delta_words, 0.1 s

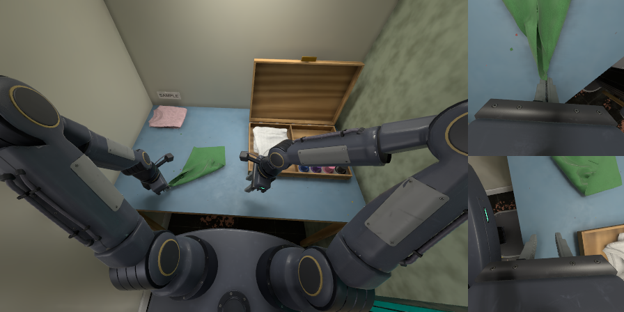R 55 597 288, -37 93 5, 14 0 99, 38. L -279 671 308, 11 99 8, 61 0 -80, 2. Base. Head 5 55. Camera 708, 0 82 57, 100 0 0

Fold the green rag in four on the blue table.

R left 13 away 13 cw 3 tipright 1 open 3 L right 0 close 1 B500500500 E499500
